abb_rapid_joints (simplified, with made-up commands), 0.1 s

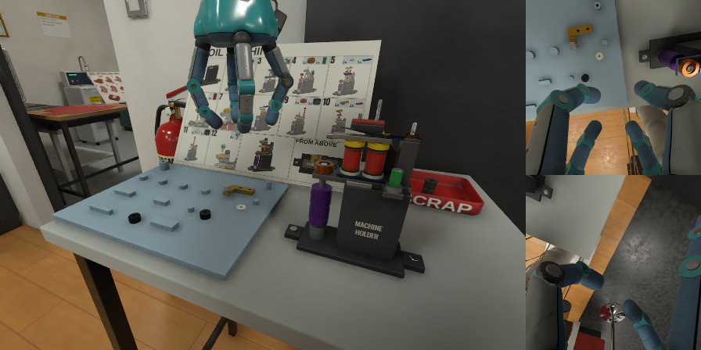R joints 112 71 -91 112 -64 85 -10, 403 -240 245, 0 -1 -100, -34 -94 1, 30, tips 0 -21 111, 94 0 111, 0 22 111, -93 0 111. L joints 88 54 -70 110 -81 91 19, 417 167 163, -1 -1 -100, 58 -82 0, 51, tips 0 37 124, 27 0 124, 0 -27 124, -28 0 124. Torso joints 468. Base. Head 22 24. Camera 162 35 216, 85 34 -41, 37 -93 0
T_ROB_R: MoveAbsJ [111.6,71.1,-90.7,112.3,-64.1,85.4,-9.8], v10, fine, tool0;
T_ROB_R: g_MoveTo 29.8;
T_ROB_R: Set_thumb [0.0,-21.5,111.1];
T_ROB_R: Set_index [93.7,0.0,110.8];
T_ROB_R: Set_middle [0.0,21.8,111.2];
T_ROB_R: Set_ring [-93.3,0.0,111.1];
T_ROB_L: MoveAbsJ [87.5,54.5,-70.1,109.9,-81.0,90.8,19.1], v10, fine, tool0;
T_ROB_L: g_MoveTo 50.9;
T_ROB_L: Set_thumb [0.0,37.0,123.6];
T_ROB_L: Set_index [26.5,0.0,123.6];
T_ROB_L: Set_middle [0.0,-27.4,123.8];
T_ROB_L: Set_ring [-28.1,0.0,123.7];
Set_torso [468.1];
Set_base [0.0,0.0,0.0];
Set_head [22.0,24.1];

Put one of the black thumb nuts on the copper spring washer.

T_ROB_R: MoveAbsJ [111.7,71.1,-90.7,112.3,-64.1,85.4,-9.7], v10, fine, tool0;
T_ROB_R: Set_thumb [0.0,-21.7,111.1];
T_ROB_R: Set_index [96.8,0.0,107.8];
T_ROB_R: Set_middle [0.0,21.9,111.1];
T_ROB_R: Set_ring [-96.5,0.0,108.0];
T_ROB_L: MoveAbsJ [84.4,58.4,-71.0,112.6,-82.9,88.7,23.0], v200, fine, tool0;
T_ROB_L: g_MoveTo 32.0;
T_ROB_L: Set_thumb [0.0,24.0,122.6];
T_ROB_L: Set_index [20.5,0.0,122.6];
T_ROB_L: Set_middle [0.0,-20.3,122.7];
T_ROB_L: Set_ring [-22.1,0.0,122.7];
Set_base [0.1,0.0,0.0];
